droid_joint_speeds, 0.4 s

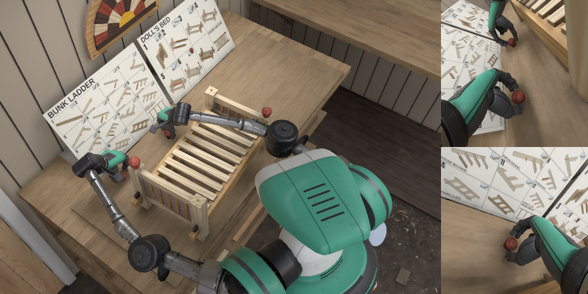R joints 107 -3 -84 38 58 -69 50, 752 24 43, 0 0 -100, 100 -8 0, 39, tips 15 19 124, 24 73 125, 6 73 125, -10 40 66, -22 39 60. L joints 92 31 -46 44 86 -85 -58, 705 256 41, 1 -1 -100, -44 90 -1, 39, tips 15 -19 124, 24 -73 125, 6 -73 125, -10 -40 66, -22 -39 59. Torso joints 130. Base. Camera -129 480 1320, 45 -36 -82, -63 -78 0

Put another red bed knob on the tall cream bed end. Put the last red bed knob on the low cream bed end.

[0.00, 0.00, 0.00, 0.00, 0.00, 0.00, 0.00, 0.73, 0.000, 0.011, 0.000, 0.000, -0.015, 0.000, 0.000, -0.015, 0.000, 0.000, 0.000, 0.000, 0.000, 0.000, 0.000, 0.00, 0.00, 0.00, 0.00, 0.00, 0.00, 0.00, 0.73, 0.000, -0.011, 0.000, 0.000, 0.015, 0.000, 0.000, 0.015, 0.000, 0.000, 0.000, 0.000, 0.000, 0.000, 0.000, 0.000, 0.000, 0.000, 0.000]
